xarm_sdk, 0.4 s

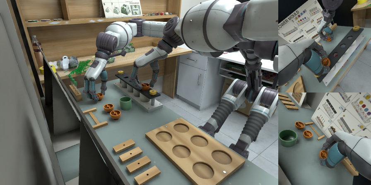R 724 -366 32, 0 0 -100, 95 32 0, 34, tips 21 28 153, 34 83 155, 9 81 154. L 570 -202 99, 0 -3 -100, -88 48 -1, 33, tips 22 -29 153, 34 -83 155, 9 -82 154. Camera 1020 336 408, -55 -71 -45, -79 62 -2
right.set_servo_cartesian([723.7, -366.4, 31.9, -180.0, 0.2, 108.5])
right.set_gripper_position(241)
right.move_thumb(21.1, 28.0, 153.2)
right.move_index(33.6, 82.7, 154.8)
right.move_middle(9.2, 81.5, 154.4)
left.set_servo_cartesian([570.1, -201.7, 98.9, -179.3, -1.5, -118.9])
left.set_gripper_position(238)
left.move_thumb(21.6, -28.6, 153.2)
left.move_index(34.3, -82.7, 154.9)
left.move_middle(9.2, -82.0, 153.9)

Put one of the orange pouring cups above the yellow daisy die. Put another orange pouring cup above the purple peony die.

right.set_servo_cartesian([723.6, -366.4, 35.9, -179.9, 0.2, 108.5])
right.set_gripper_position(135)
right.move_thumb(22.1, 35.5, 152.1)
right.move_index(33.6, 77.1, 153.8)
right.move_middle(9.1, 78.9, 153.7)
left.set_servo_cartesian([570.1, -201.8, 95.3, -179.2, -1.5, -118.9])
left.set_gripper_position(133)
left.move_thumb(22.8, -36.1, 151.7)
left.move_index(33.3, -77.9, 153.6)
left.move_middle(9.1, -79.4, 153.8)
